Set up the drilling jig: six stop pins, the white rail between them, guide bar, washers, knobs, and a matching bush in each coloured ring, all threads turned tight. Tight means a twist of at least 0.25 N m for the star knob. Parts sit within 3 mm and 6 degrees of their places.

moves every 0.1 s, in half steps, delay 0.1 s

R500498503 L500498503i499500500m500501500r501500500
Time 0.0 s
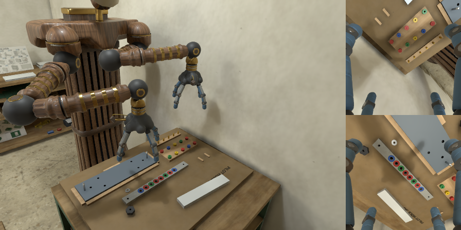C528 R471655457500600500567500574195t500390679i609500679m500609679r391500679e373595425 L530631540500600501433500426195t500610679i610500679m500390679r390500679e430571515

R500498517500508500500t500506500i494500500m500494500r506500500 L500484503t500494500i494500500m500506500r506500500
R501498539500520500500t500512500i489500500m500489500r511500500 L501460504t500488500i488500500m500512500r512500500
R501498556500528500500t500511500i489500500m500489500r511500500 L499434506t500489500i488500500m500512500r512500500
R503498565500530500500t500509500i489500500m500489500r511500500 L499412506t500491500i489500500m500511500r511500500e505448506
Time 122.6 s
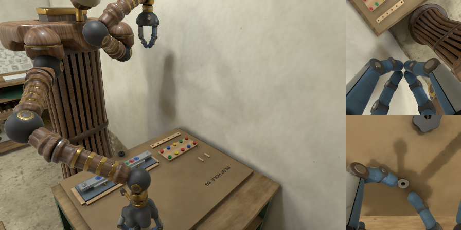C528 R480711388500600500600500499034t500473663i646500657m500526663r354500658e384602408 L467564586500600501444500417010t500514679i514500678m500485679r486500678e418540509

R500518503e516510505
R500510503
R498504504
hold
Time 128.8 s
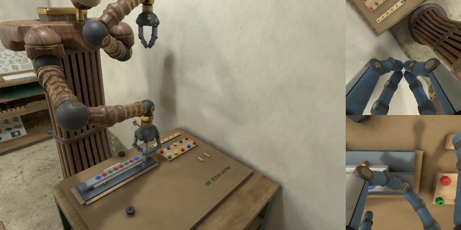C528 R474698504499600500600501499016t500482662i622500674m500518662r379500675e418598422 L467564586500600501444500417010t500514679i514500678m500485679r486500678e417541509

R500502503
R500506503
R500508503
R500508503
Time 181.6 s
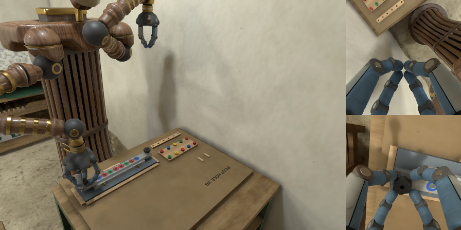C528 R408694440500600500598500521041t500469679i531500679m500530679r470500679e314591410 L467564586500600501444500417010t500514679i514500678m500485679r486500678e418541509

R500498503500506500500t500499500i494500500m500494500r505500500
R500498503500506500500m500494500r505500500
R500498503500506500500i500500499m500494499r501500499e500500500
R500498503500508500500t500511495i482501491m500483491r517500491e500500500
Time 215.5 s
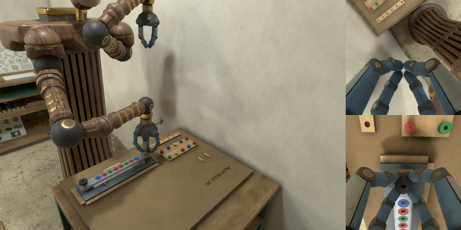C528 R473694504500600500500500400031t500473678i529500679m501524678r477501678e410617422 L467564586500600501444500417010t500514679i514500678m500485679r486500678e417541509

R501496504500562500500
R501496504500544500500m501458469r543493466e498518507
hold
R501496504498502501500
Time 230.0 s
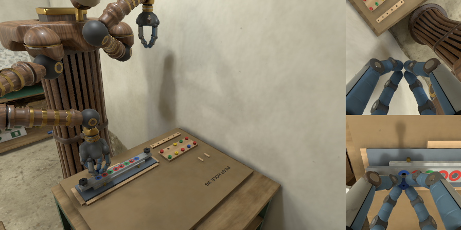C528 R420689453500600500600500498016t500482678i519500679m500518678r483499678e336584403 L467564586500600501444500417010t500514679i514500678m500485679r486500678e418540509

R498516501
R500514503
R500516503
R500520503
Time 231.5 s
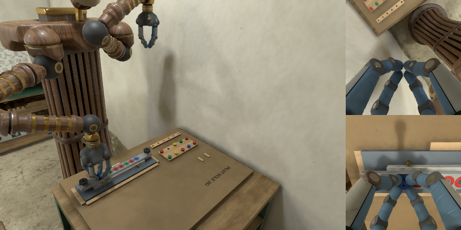C528 R420695453500600500600500498016t500482678i519501679m500518679r483500679e336589403 L467564586500600501444500417010t500514679i514500678m500485679r486500678e418540509

Rt500508496i488499494m502489494r509501495
Rt500503498i496500498m501496498r503500498
R500496503t500499500i501500500m500501500r499500500
Rt500499500i501500500m500501500r499500500
Rt500498500i501500500m500502500r498500500
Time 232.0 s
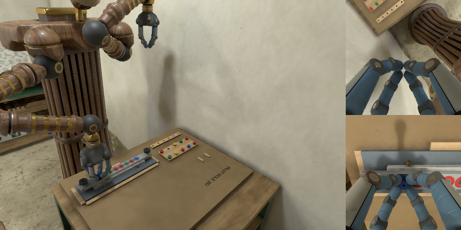C528 R420695453500600500600500498018t500481679i520501679m500519679r482499679e336589403 L467564586500600501444500417010t500514679i514500678m500485679r486500678e418540509

Rt500498500i502500500m500502500r498500500
Rt500494500i505500500m500506500r494500500
Rt500490500i509499500m500510500r490500500
Rt500492500
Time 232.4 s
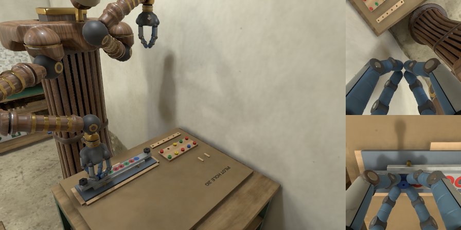C528 R420695453500600500600500498024t500478679i523501679m500522679r479499679e336589403 L467564586500600501444500417010t500514679i514500678m500485679r486500678e418540509

Rm500505500
hold
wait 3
R500496503
R500482503e504482499
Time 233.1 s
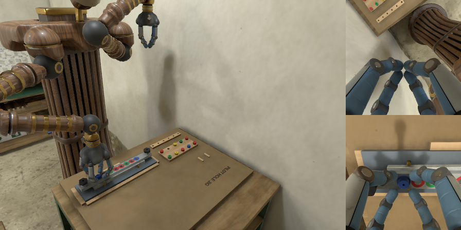C528 R420695453500600500600500498040t500470679i530500679m500530679r470499679e336589403 L467564586500600501444500417010t500514679i514500678m500485679r486500678e418540509

R501468504
R508460511500504500500
R520460520500508500500
R539470541500512500500
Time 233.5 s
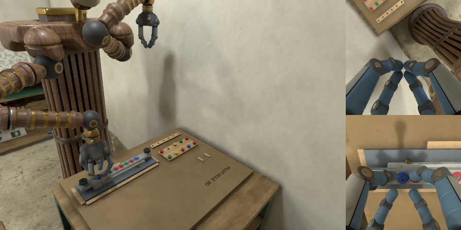C528 R421689453500600500600500497040t500470679i530500679m500530679r470499679e337584403 L467564586500600501444500417010t500514679i514500678m500485679r486500678e418541509

R562482561500518500500
R573492570500520500500e615530498
R575498572500520500500e617530504
R575500572500520500500e611536510
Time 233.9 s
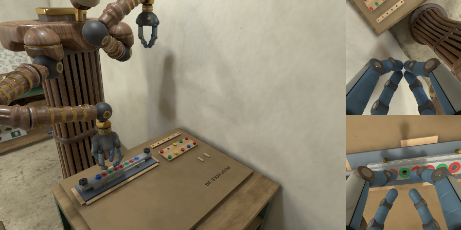C528 R436685466500600500598500483040t500470679i530500679m500530679r470499679e362590402 L467564586500600501444500417010t500514679i514500678m500485679r486500678e418541509

R573500573500520500500e609538517
R573498573499520498500e609530524
R572498571499520498500e603530529
R575498572502520499500e596528534
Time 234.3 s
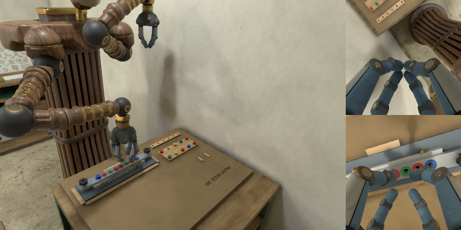C528 R452685482500600499594500467040t500470679i530500679m500530679r470499679e388597408 L467564586500600501444500417010t500514679i514500678m500485679r486500678e417541509

R573500570502520499500e594526540
R573498570499518498500e592524544
R572500571499518498500e591520550
R573498573500520497500e586516554
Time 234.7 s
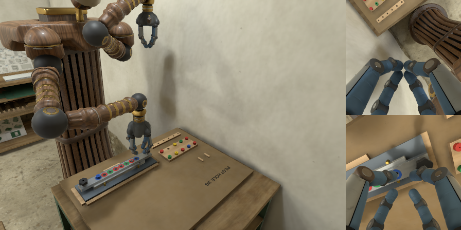C528 R469685498499600500588501453040t500470679i530500679m500530679r470499679e410602418 L467564586500600501444500417010t500514679i514500678m500485679r486500678e417541509

R573500573500520497500e580516555
R573502570500520497500e575516559
R571510567500520497500e569516561
R558534556500520497500e554528557
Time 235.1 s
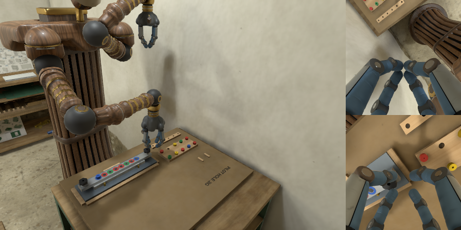C528 R486686513499600500579500439040t500470679i530500679m500530679r470499679e428605432 L467564586500600501444500417010t500514679i514500678m500485679r486500678e417541509

R543560543499518498500e537540547
R522564523500514497500e513542528
R506552508500512497500e498534511
R498528501
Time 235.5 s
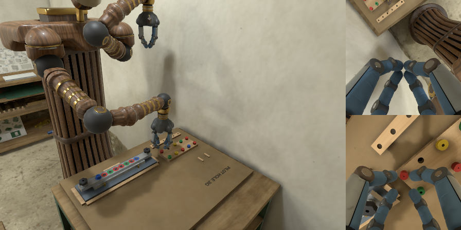C528 R494698521499600500571500429040t500470679i530500679m500530679r470499679e433613440 L468564587500600501444500417010t500514679i514500678m500485679r486500678e417541509

hold
hold
hold
hold
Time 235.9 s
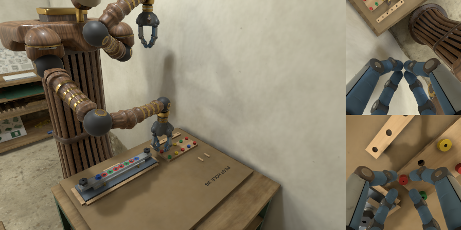C528 R494700521500600500570500428040t500470679i530500679m500530679r470499679e433614440 L467564586500600501444500417010t500514679i514500678m500485679r486500678e417541509

hold
R500500500
R499500498
hold
hold
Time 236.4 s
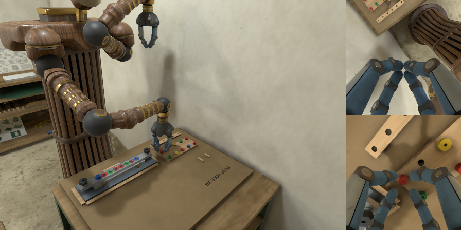C528 R494700521500600500570500428040t500470679i530500679m500530679r470499679e432614439 L467564586500600501444500417010t500514679i514500678m500485679r486500678e417541509

hold
R498508501t500505500i494500500m500495500r505501500
R497516500
R499518498t500505500i494500500m500494500r505500500
R498516501t500505500i494500500m500494500r505500500
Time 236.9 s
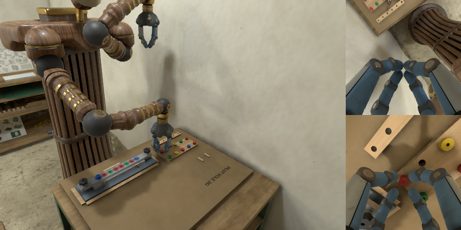C528 R494702520500600500570500428033t500474679i527500679m500527679r473500679e432615439 L467564586500600501444500417010t500514679i514500678m500485679r486500678e417541509

R498514504t500505500i494500500m500494500r505500500
R500508503t500505500i494500500m500494500r505500500
R498502501t500505500i493500499m500494499r506500500
R497502500500500500500t500505500i493500499m500494499r506500500
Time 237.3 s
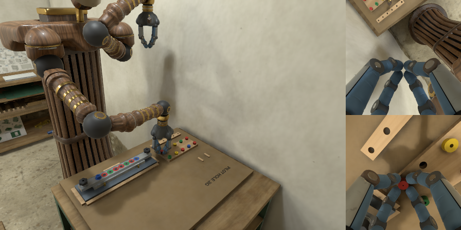C528 R494705520500600500570500428021t500480679i521500680m500520679r479500679e432617440 L467564586500600501444500417010t500514679i514500678m500485679r486500678e417541509

Rt500501499i497500498m500497498r502500499
Rt500505497i492500496m500492496r507500496
Rt500508494i486500492m500486492r512500492
R497500500t500511494i483500491m500484491r515500491
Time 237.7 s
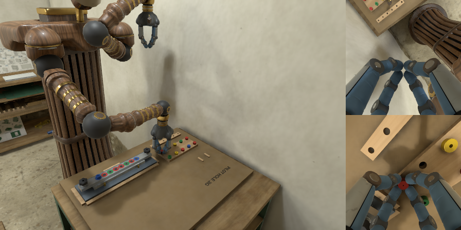C528 R494705520500600500570500428018t500481679i519500680m500519679r481500679e431617440 L467565586500600501444500417010t500514679i514500678m500485679r486500678e417541509

R497486500
R498466501e505478496
R498448501500494500500e508466494
R494436499500488500500e505462489
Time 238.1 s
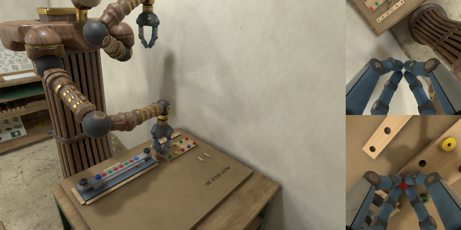C528 R494702520500600500570500428016t500482678i518500679m500518679r482500678e432615439 L467564586500600501444500417010t500514679i514500678m500485679r486500678e417541509

R482424486500484500500e493456478
R466422470498480501500
R446440453500478503500
R429464440501478502500e432476438
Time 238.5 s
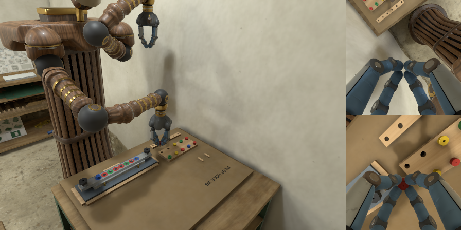C528 R489684515501600500579499439016t500482678i518500679m500518679r482500678e426604430 L467565586500600500444500417010t500514679i514500678m500485679r486500678e417541509

R423482432500478500500e421480436
R422494431498478501500e416484440
R420498432500478503500e413486445
R423500432500478503500e407484447
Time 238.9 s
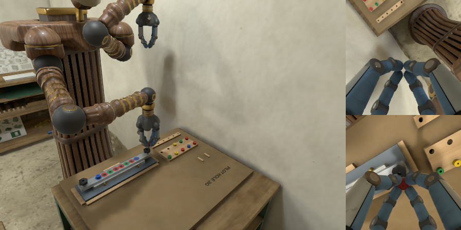C528 R472681500501600500589499454016t500482678i518500679m500518679r482500678e407599416 L467564586500600501444500417010t500514679i514500678m500485679r486500678e417541509

R423500432500478503500e404484454
R423498432498478501500e401480459
R422500433498478501500e397478464
R422500433500478503500e389476467
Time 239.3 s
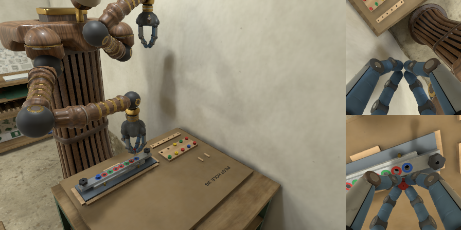C528 R455681484501600500595499470016t500482678i518500679m500518679r482500678e383595406 L467564586500600501444500417010t500514679i514500678m500485679r486500678e417541509

R423500432500478503500e387474474
R423498432498478501500e384470480
R424500434498480501500e385468488
R430502437498480501500e393470496
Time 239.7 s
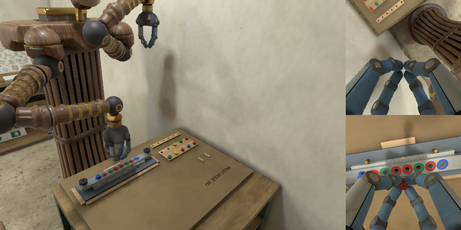C528 R437681468501600500599499487016t500482678i518500679m500518679r482500678e357589402 L467565586500600501444500417010t500514679i514500678m500485679r486500678e418541509

R445510451500484503500e416482500
R463518470500488503500e450494502
R483512487
R496502498
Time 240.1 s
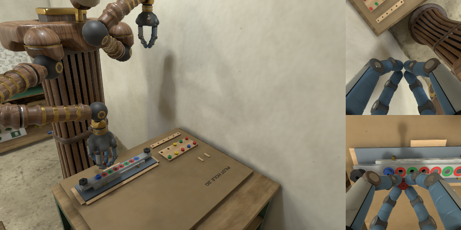C528 R426684458500600500600500498016t500482678i518500679m500518679r482500678e344586402 L467564586500600501444500417010t500514679i514500678m500485679r486500678e418540509

R500500503500500500500
hold
hold
Ri485499492m501485492r514501493
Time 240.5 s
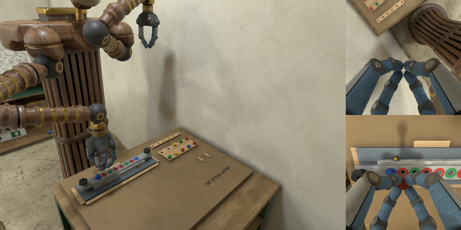C528 R426684458500600500600500498016t500482678i518500679m500518679r482500678e343586402 L467564586500600501444500417010t500514679i514500678m500485679r486500678e418540509

hold
hold
R501496504
hold
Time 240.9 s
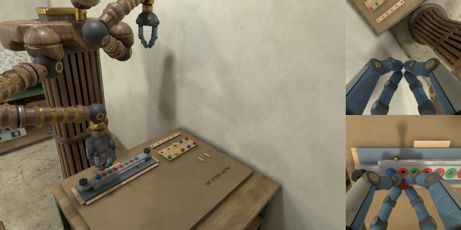C528 R426684458500600500600500498016t500482678i518500679m500518679r482500679e343586402 L467564586500600501444500417010t500514679i514500678m500485679r486500678e418540509

hold
hold
R500506503
R500512503
R498516504
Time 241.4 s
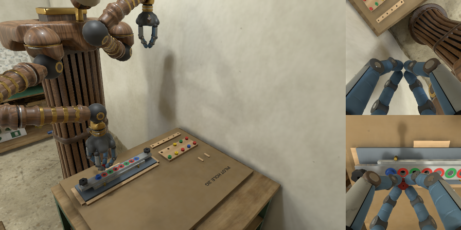C528 R426685458500600500600500498016t500482678i518500679m500518679r482500679e344587402 L467564586500600501444500417010t500514679i514500678m500485679r486500678e418540509

R498520504
R500520503
R500520503
R500516503
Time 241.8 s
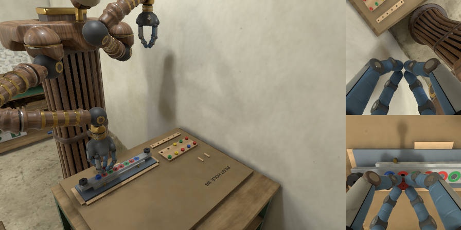C528 R426690458500600500600500498016t500482678i518500679m500518679r482500679e344591403 L467564586500600501444500417010t500514679i514500678m500485679r486500678e418540509

R501512502
R500516503
R498522504
R500514503
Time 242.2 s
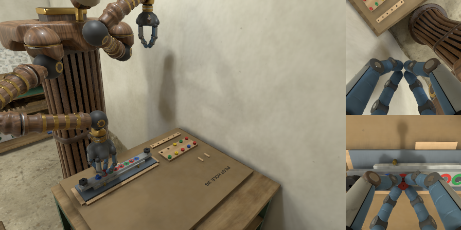C528 R426694458500600500600500498016t500482678i518500679m500518679r482500679e344594403 L467564586500600501444500417010t500514679i514500678m500485679r486500678e418540509

hold
R500498503
hold
Rt500507496i488500494m501489494r511501494
Rt500502499i496500498m500496498r504500498
Rt500499500i501500500m500501500r499500500
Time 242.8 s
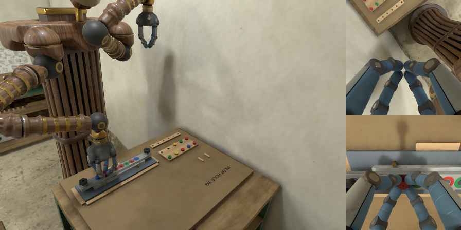C528 R426696458500600500600500498017t500482678i518500679m500518679r482500679e344594403 L467564586500600501444500417010t500514679i514500678m500485679r486500678e418540509

Rt500499500i501500500m500501500r499500500
Rt500498500i502500500m500502500r498500500
Rt500498500i502500500m500502500r498500500
Rt500495499i507500499m500506499r494500499
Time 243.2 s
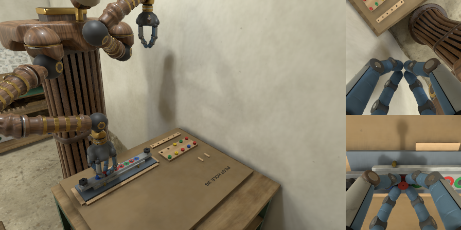C528 R426696458500600500600500498021t500479679i520500679m500520679r479500679e344594403 L467564586500600501444500417010t500514679i514500678m500485679r486500678e418540509

Rt500491500i511500500m500510500r491500500
Ri509500500
hold
Rm500502500
